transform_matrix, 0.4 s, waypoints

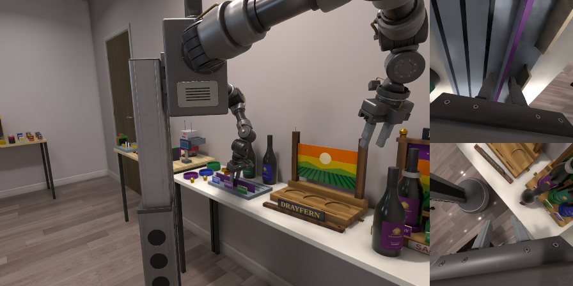R 506 -293 391, -4 34 -94, 99 10 0, 40. L 244 440 49, -14 22 -97, -83 -56 0, 31. Base. Camera 20 -942 542, 9 98 -19, 99 -10 -4
right matrix: -0.096 0.995 -0.035 0.506 0.935 0.103 0.339 -0.293 0.341 0.000 -0.940 0.391; gripper: 0.040
left matrix: 0.538 -0.831 -0.141 0.244 -0.802 -0.556 0.218 0.440 -0.260 -0.004 -0.966 0.049; gripper: 0.031
base: 0.000 0.000 0.000

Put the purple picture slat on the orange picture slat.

right matrix: -0.097 0.995 -0.035 0.506 0.935 0.103 0.339 -0.293 0.341 0.000 -0.940 0.391
left gripper: 0.026
